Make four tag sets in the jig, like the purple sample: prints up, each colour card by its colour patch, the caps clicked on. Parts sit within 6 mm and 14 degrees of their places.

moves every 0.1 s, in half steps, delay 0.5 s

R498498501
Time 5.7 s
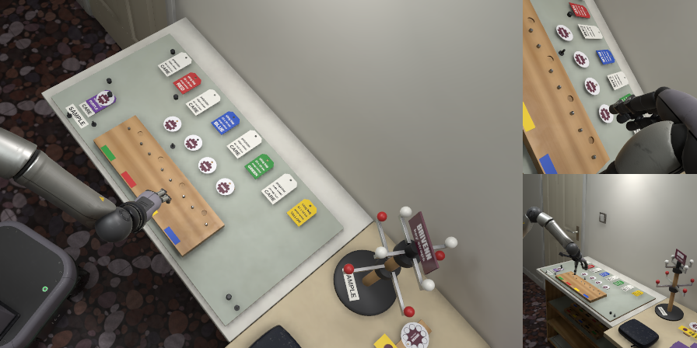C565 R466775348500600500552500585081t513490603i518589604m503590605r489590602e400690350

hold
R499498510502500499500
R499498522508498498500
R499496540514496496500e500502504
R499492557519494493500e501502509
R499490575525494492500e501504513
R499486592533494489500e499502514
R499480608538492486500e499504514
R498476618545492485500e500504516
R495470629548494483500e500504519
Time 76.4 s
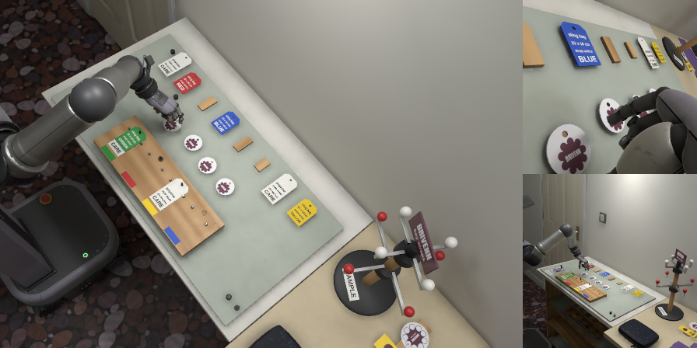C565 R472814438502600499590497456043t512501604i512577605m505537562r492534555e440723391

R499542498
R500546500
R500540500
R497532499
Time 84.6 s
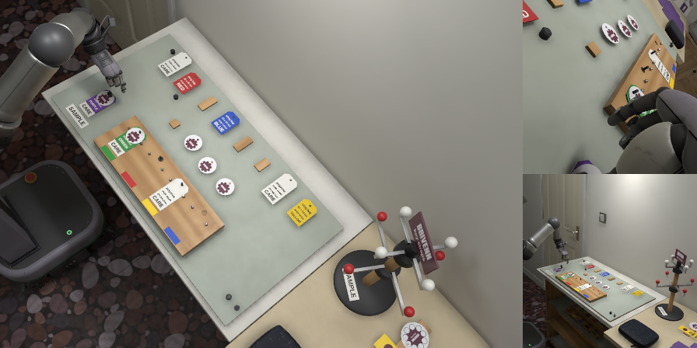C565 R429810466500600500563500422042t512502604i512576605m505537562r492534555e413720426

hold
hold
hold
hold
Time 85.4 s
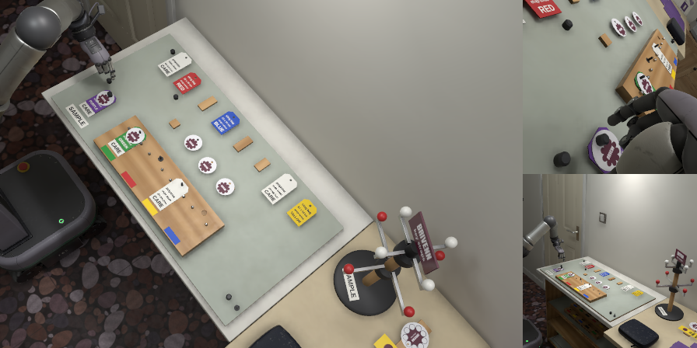C565 R421810475500600500563500422042t512502604i512576605m505537562r492534555e406720435

R498570501t501511500i501488500
R500562500t501508500i501495500
R498548501t500502500
R498528501t500498500i500498500
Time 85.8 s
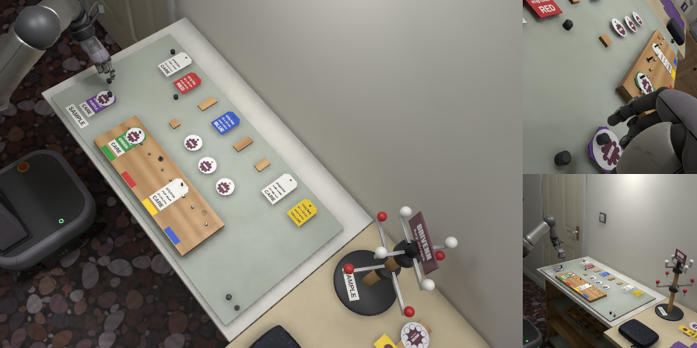C565 R421810475500600500563500422041t512503604i512576605m505537562r492534555e406720435

Rt500501500
R497504499t500501500
Rt500502500m500500499r500500499
Ri500499500m500500501r500500501
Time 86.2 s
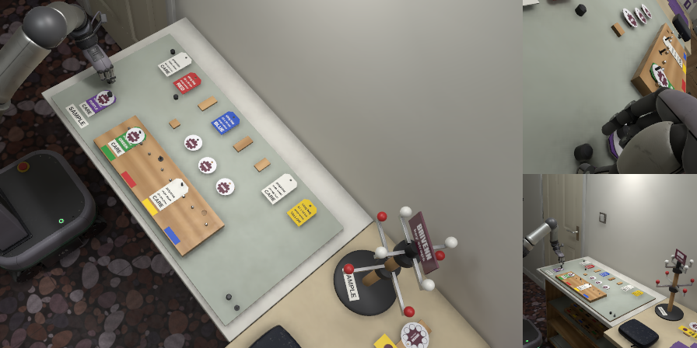C565 R421820476500600500563500422020t513516604i513561605m505537562r492534555e407725440

Rt500502500i500498500m500500499r500500499
Rt500504500i500497500m500500501r500500501
Rt500511500i500496500
Ri500496500
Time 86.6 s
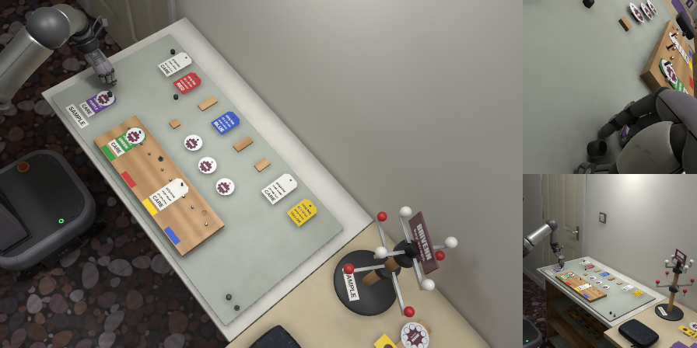C565 R421824476500600500563500422018t513517604i513560605m505537562r492534555e408728441

Rt500504500i500496500
Rt500503500i500495500
Ri500495500
Rt500503499i500498499m500500499r500500499
Ri500498499m500500498r500500498
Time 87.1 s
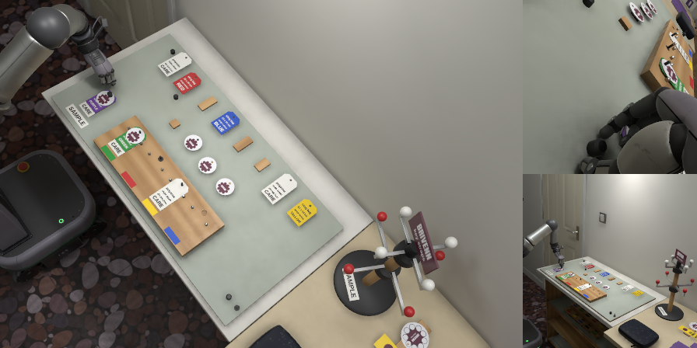C565 R421824476500600500563500422011t513523604i513557605m506536562r492534555e408728441

R500498500t500504499i500498499
R500494500m500500498r500500498
R500488500i500497500
R498472501
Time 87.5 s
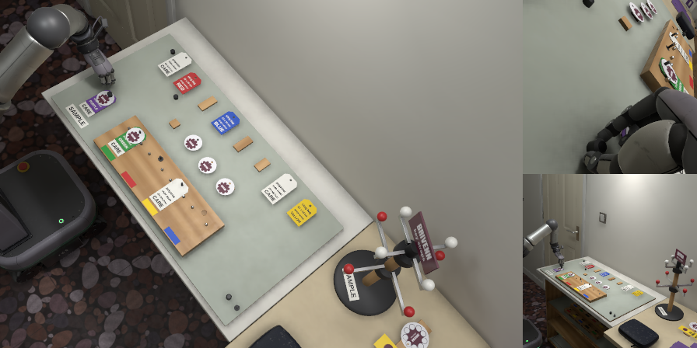C565 R421824476500600500563500422005t513527605i513552606m506537562r492534556e408728441

R499458498
R502444492
R511438479
R526442454
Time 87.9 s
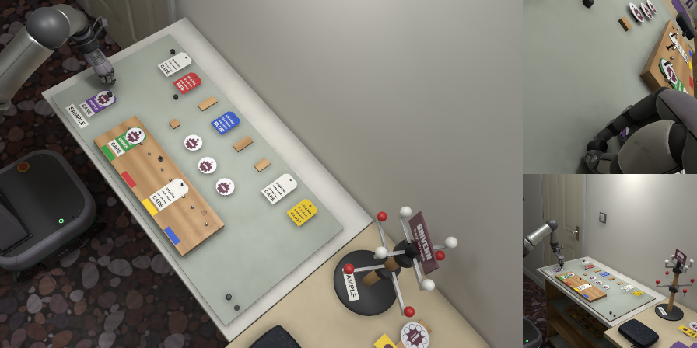C565 R421824476500600500563500422004t513528604i513552605m506537560r492534553e408728441

R541450429
R553466405
R562480393
R563492388
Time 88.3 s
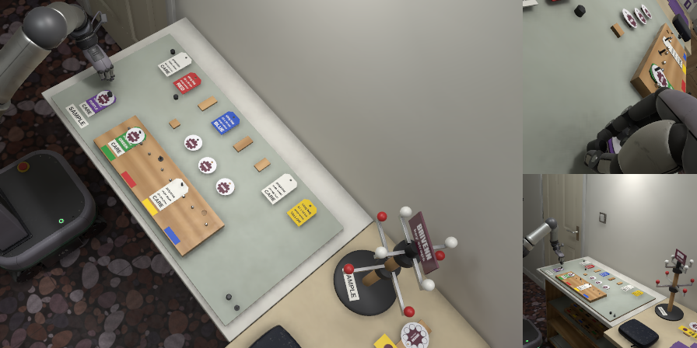C565 R422818475500600500563500422004t513528604i513552606m506537560r492534553e407725439

R565496386
R565498386e506494401
R565498386
R561500391
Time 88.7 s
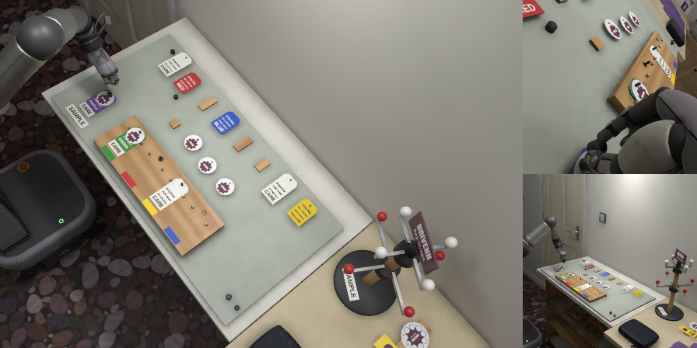C565 R428810464500600500563500422004t513528604i513552606m506537560r492534553e409719427

R556500399
R546500417
R536498436
R521498462
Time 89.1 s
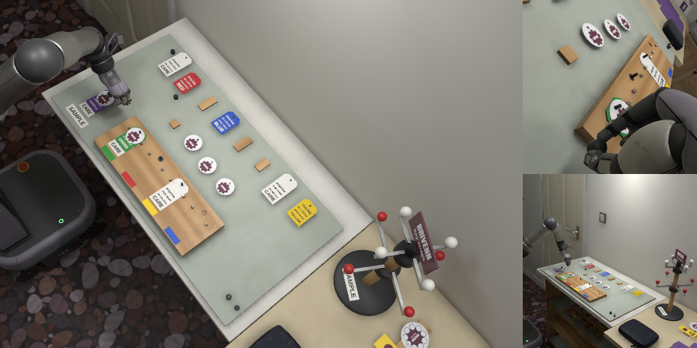C565 R439810446500600501563500422004t513528604i513552606m506537560r492534553e411717411

hold
R503498493
hold
hold
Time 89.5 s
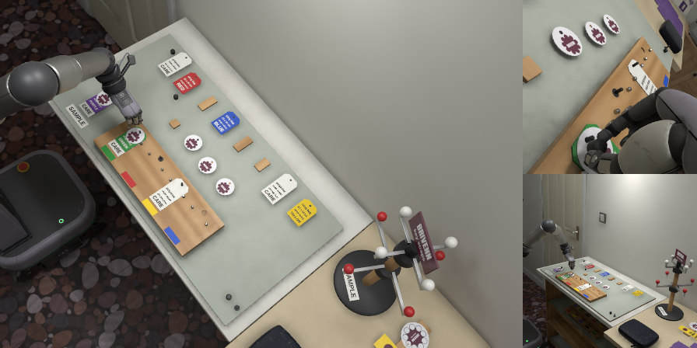C565 R448810431500600501563500422004t513528604i513552606m506537560r492534553e411718396

hold
R498508504
R499518505
R500524507
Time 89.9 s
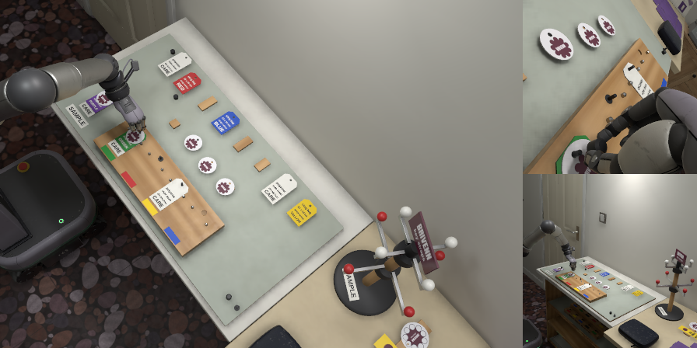C565 R450810427500600500563500422004t513528604i513552606m506537560r492534553e410718392

R500524504
R499520498
R499516494
R499514494
R498514497
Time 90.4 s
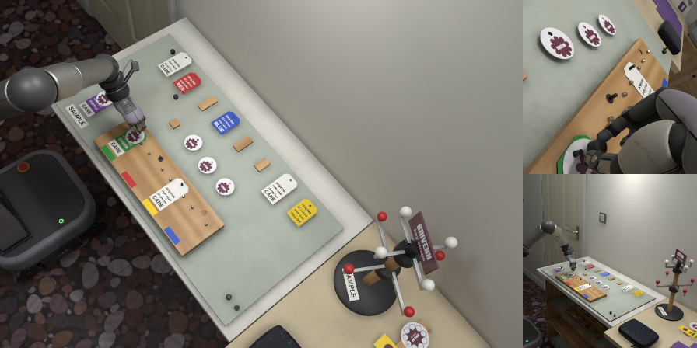C565 R450811427500600500563500422004t513528604i513552606m506537560r492534553e411718393

R498512501
R498510501
R498506501
hold
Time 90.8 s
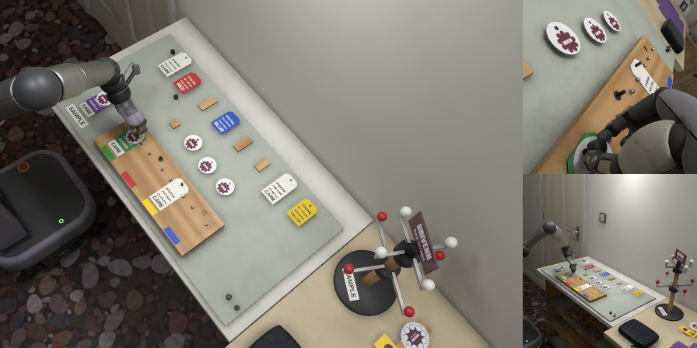C565 R450814427500600500563500422004t513528604i513552606m506537560r492534553e412720395

hold
hold
hold
hold
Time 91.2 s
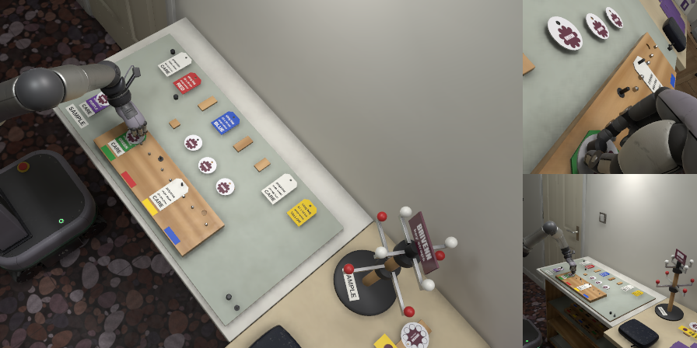C565 R450817427500600500563500422004t513528604i513552606m506537560r492534553e413721395

Rt500501500i500498499
R498498501t500499500i500499500
R498496501t500499500i500502500
R498494501t500497500i500503500
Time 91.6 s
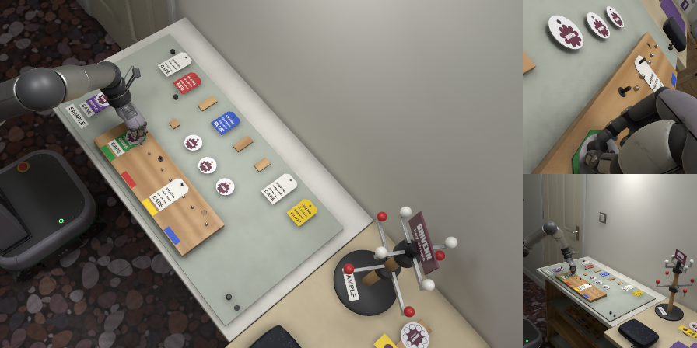C565 R450817427500600500563500422004t513528604i513552606m506537560r492534553e413721395

R498490501t500496500i500505500
R498484501t500492500i499508500m500500501r500500501
R498476501t500485500i499515500m500500502
R499470505t500478500i500520500r500500502
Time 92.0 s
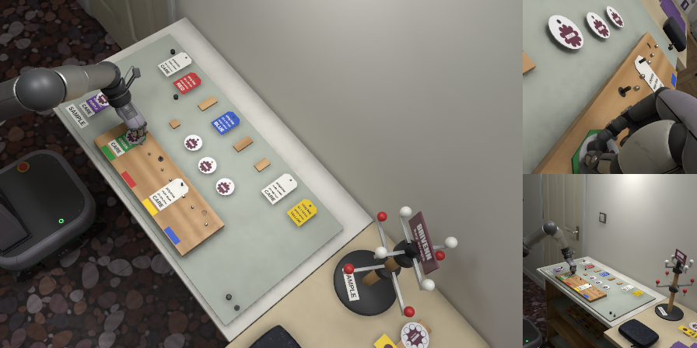C565 R450817427500600500563500422004t512527604i513552605m506537560r492534553e413721395

R505468527
R514470555
R525478588501500497500m500500501r500500501
R531486610502500496500
